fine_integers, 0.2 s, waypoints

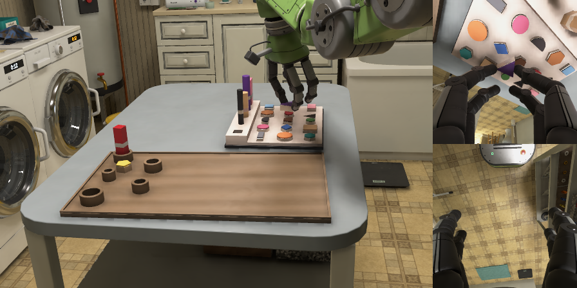R 388 -28 127, 0 0 -100, 0 100 0, 126, tips 18 -74 147, 18 74 147, -18 74 147, -18 -74 147. L 522 450 76, 15 -16 -97, 70 71 -1, 24, tips 19 20 147, 18 -20 146, -18 -15 146, -18 15 146. Base. Camera -523 235 401, 87 33 -37, 34 -94 -5
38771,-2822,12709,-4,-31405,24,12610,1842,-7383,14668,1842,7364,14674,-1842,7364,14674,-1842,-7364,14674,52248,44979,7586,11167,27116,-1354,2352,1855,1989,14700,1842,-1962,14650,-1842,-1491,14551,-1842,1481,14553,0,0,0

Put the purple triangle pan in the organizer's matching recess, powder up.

38784,-2813,12704,-4,-31398,26,12610,1842,-7381,14668,1842,7362,14674,-1842,7362,14674,-1842,-7362,14674,57470,42919,6449,12124,26718,-1359,864,1854,1640,14606,1842,-1484,14499,-1842,-1463,14541,-1842,1453,14543,2,8,-2
